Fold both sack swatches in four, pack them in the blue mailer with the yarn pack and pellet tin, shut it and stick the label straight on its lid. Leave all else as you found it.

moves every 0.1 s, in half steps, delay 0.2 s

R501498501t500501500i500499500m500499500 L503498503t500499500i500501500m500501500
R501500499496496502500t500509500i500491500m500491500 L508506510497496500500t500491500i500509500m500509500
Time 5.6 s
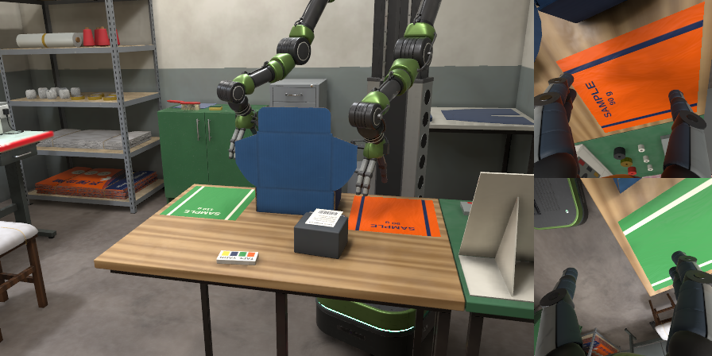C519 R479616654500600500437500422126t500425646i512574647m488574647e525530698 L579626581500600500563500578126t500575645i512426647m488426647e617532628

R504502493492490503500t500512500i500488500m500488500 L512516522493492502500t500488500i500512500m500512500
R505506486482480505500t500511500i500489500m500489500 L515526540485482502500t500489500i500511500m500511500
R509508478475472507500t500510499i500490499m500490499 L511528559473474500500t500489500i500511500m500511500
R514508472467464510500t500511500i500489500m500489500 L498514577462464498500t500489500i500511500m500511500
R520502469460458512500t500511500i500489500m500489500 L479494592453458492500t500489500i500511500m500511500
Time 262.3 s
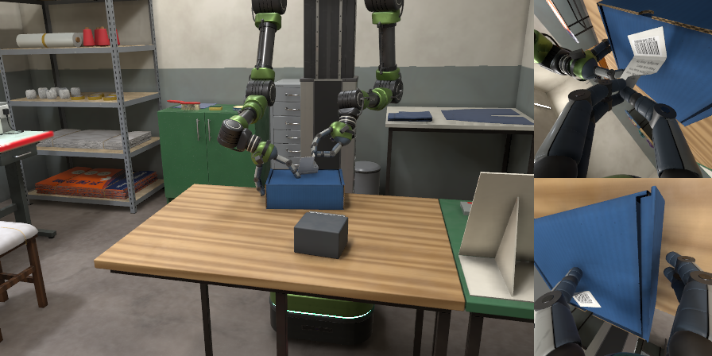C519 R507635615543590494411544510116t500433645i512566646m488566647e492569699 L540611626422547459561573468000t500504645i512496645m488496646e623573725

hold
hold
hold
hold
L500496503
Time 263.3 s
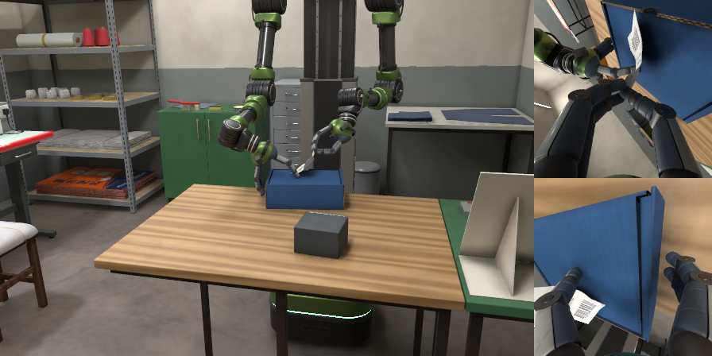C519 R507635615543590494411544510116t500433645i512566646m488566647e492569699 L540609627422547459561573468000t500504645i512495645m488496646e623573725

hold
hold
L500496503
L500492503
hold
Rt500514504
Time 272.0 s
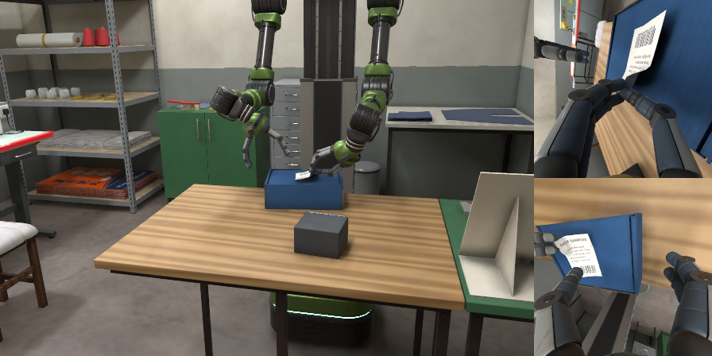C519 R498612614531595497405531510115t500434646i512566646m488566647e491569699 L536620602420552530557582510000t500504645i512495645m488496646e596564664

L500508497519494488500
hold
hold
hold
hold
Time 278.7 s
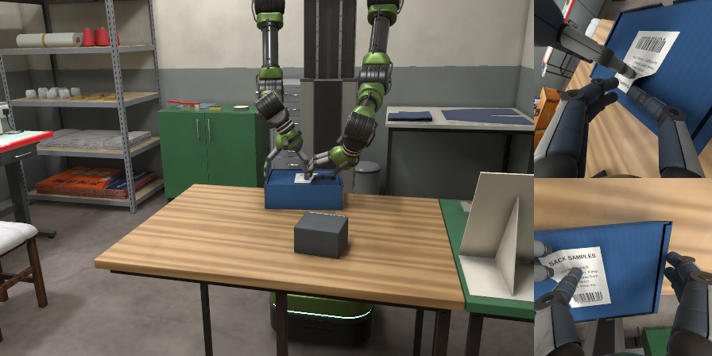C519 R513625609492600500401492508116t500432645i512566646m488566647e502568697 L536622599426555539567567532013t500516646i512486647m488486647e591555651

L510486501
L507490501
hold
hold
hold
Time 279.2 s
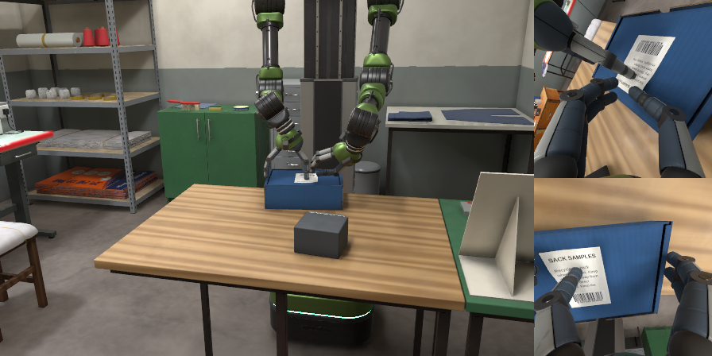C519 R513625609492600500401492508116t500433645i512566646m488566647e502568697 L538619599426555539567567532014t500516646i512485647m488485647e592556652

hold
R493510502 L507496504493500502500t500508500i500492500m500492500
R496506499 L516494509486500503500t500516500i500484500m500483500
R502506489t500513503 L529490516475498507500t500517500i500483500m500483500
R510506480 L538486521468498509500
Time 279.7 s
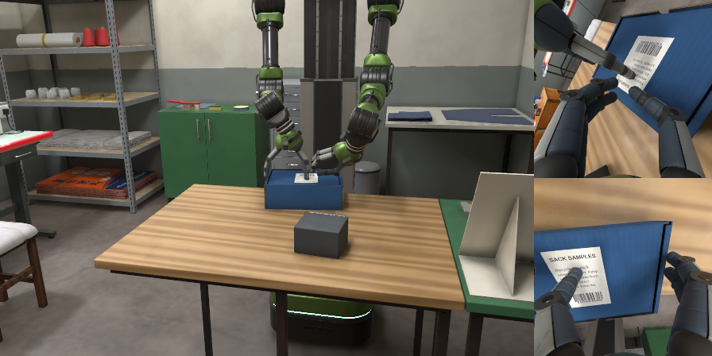C519 R513625609492600500401492508116t500433645i512566646m488566647e502568697 L538619599426555538567567532016t500517646i512484647m488484647e593556652

R520508475502502510500 L548482527461496510500
R527508473501502511500t500507502 L557480530457496512500
R530510479t500503501 L567478534455492511500
R529512489t500499500 L574478535455486511500
R523514507t500494499 L584474538459478509500
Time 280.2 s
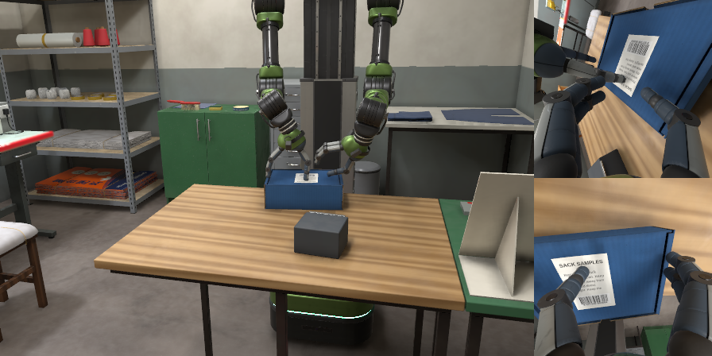C519 R516624605490599501401490508104t500444648i512566646m488566647e503566692 L546616603422558523562577515050t500534646i512467647m488467647e601569673

R517514529t500490499 L591472542465470506500
R512514552t500486498 L596470544475464504500
R512514567t500483497 L596470544483458501500
R509514576t500485497 L590472541492458500500
R506512576t500489497 L580476537496460499500
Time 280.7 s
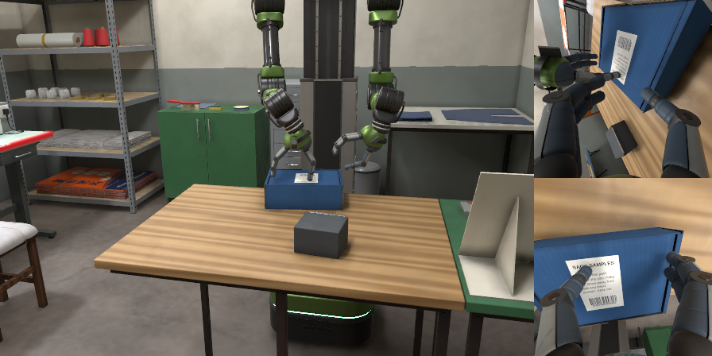C519 R519624607489599500401489510108t500440647i512566646m488566647e504568696 L563611610418557496557582506050t500534646i512467647m488467647e609575699

R506510576 L564482528499466499500
R504506573 L548486522500472500500
R505504569t500502501 L529492513500482500500
R503504562t500504502 L515494508
R502504545t500505502
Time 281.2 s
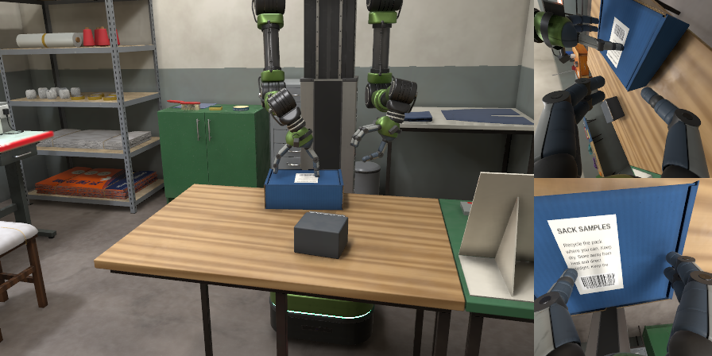C519 R521625620487599500401488510123t500426643i512566646m488566647e504572709 L577607615422557475555582518050t500534646i512467647m488467647e610575712

R501504528t500506502
Rt500507502
Rt500507502
Rt500508502
Rt500508502
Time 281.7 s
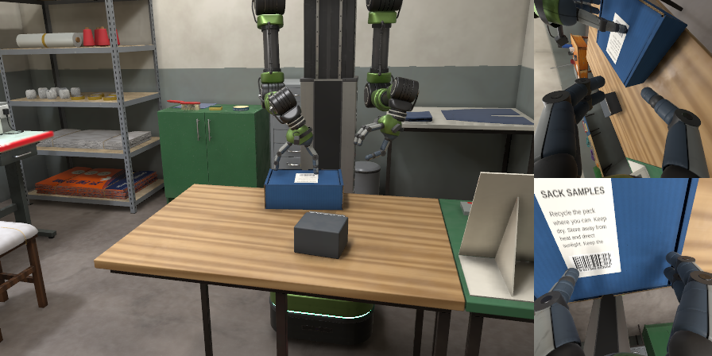C519 R522625626487599500401487510120t500429644i512566646m488566647e504573714 L578607616423557472554582519050t500534646i512467647m488467647e610575713

Rt500508502
Rt500508502
hold
Rt500508502
Rt500508503
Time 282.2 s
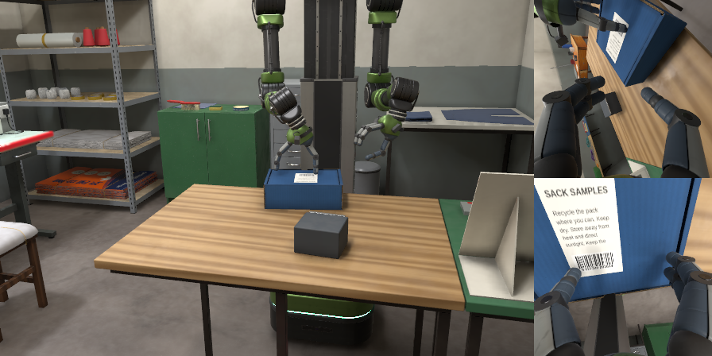C519 R522625626487599500401488510117t500431645i512566646m488566647e504573714 L578607616423557473554582519050t500534646i512467647m488467647e610575713

R493500505503500503500
R487488505501500501500
R472480504503500497500
R453480504501500490500
R435486500499500483500t500498499
R422498499498500479500t500495498
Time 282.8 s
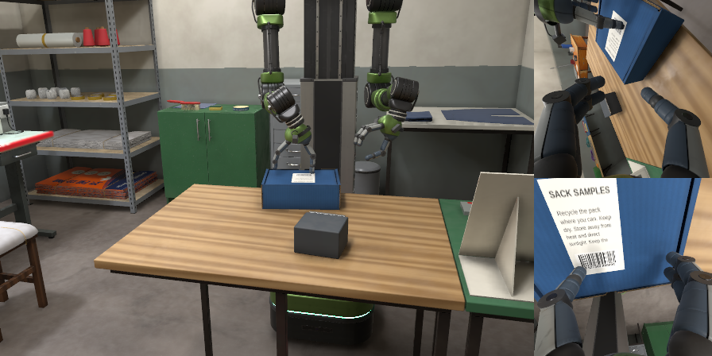C519 R519623626489599501401489509110t500439648i512566646m488566647e503573714 L578607615423557473554582519050t500534646i512467647m488467647e610575713

R421508498496500472500t500494498
R426518498495500461500
R436530496496500451500
R450546495495500446500
R464552495495500452500
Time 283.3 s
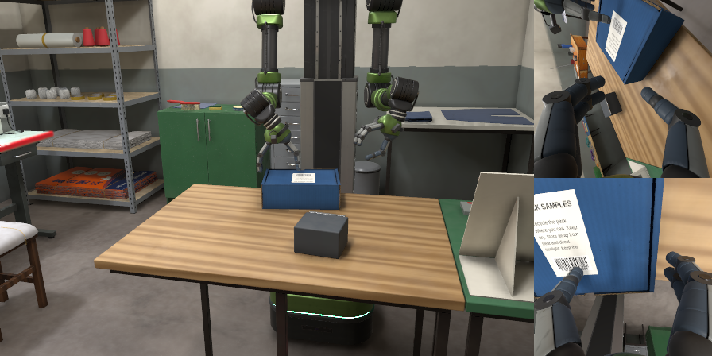C519 R505625626510599499401510509115t500433646i512566646m488566647e498573713 L578607616423557473554582519050t500534646i512467647m488467647e610575713

R479552497495502461500
R489542498497502473500
hold
R498512496
R495506485
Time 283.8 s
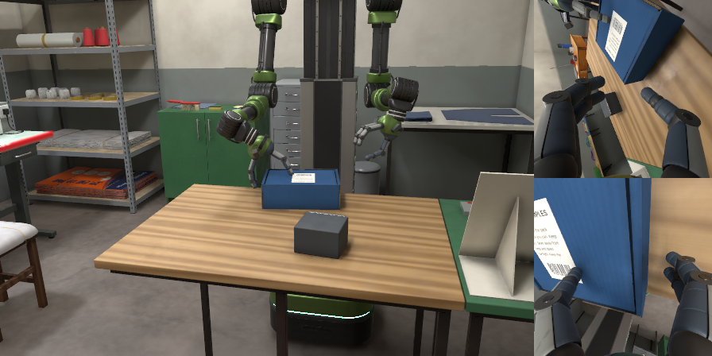C519 R501633625535593497407535509117t500432645i512566646m488566647e494572708 L578607616423557473554582519050t500534646i512467647m488467647e610575713

R490504472t500502501
R485504460500500503500t500503501
R482502451t500504501
R482502451t500505501
R484500458t500506502
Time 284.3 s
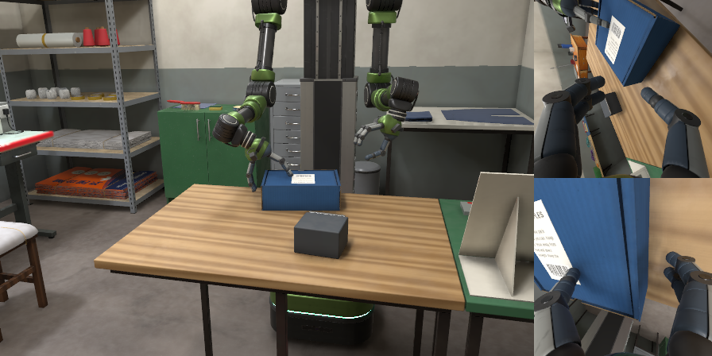C519 R499634620537593497407537509119t500430644i512566646m488566647e491570702 L578607616423557473554582519050t500534646i512467647m488467647e610575713

R490502472t500506502
Rt500507502
hold
R500502500t500507502
Rt500507502
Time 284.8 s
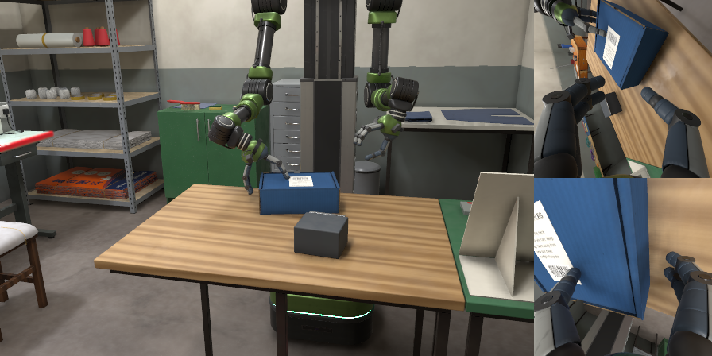C519 R497634614537593497407537508117t500431645i512566646m488566647e489567696 L578607616423557473554582519050t500534646i512467647m488467647e610575713

hold
Rt500507502
Rt500508502
hold
R500498503
R500484503500500508500t500508503
R497466503501498511500
R490444505501496517500
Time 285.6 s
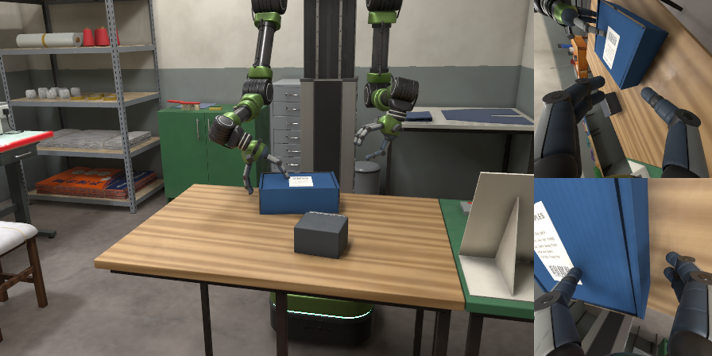C519 R497633614536593497407536508115t500433645i512566646m488566647e489567696 L578607616423557473554582519050t500534646i512467647m488467647e610575713

R482426508501494520500t500502501
R471412511501492523500t500496498
R464410516503490524500t500494498
R460416517501490523500
R461430516501492520500
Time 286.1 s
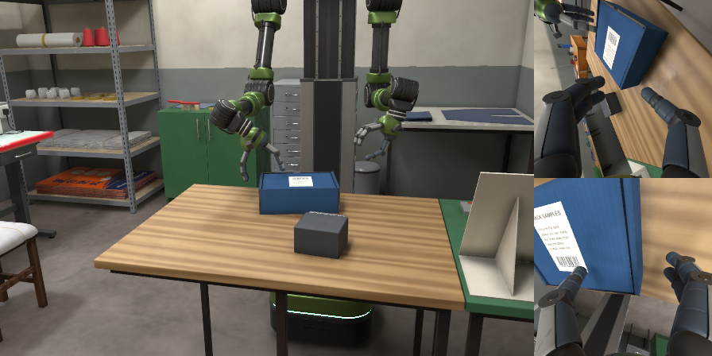C519 R493620615524597498403524505112t500436646i512566646m488566647e491569699 L578607616423557473554582519050t500534646i512467647m488467647e610575713

R465444514502494515500
R474460511503496511500
R483474506502498507500
hold
hold
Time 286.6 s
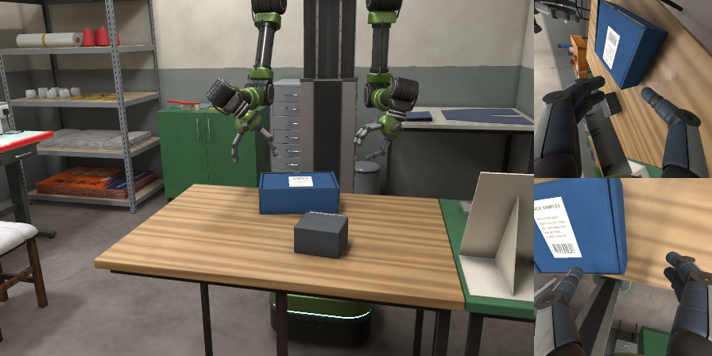C519 R487610617514599500401514501115t500433646i512566646m488566647e490568698 L578607616423557473554582519050t500534646i512467647m488467647e610575713

hold
hold
hold
hold
hold
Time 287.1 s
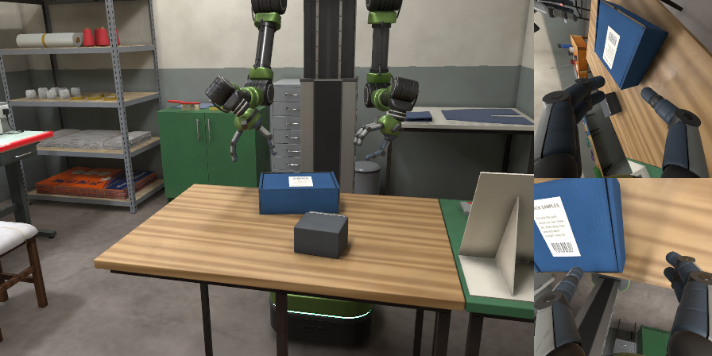C519 R486609617514599500401514501115t500433646i512566646m488566647e490568698 L578607616423557473554582519050t500534646i512467647m488467647e610575713

hold
hold
hold
hold
hold
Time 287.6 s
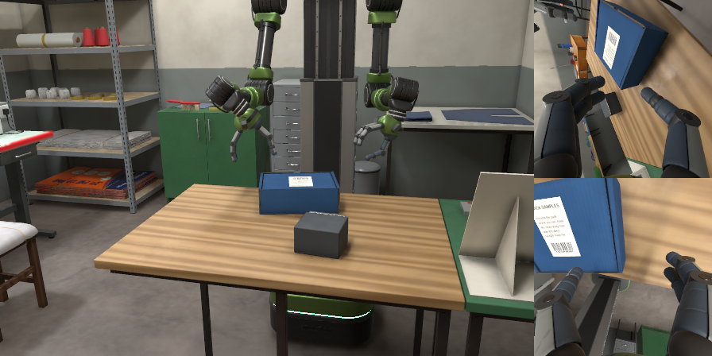C519 R486609617514599500401514501115t500433646i512566646m488566647e490568698 L578607616423557473554582519050t500534646i512467647m488467647e610575713

done
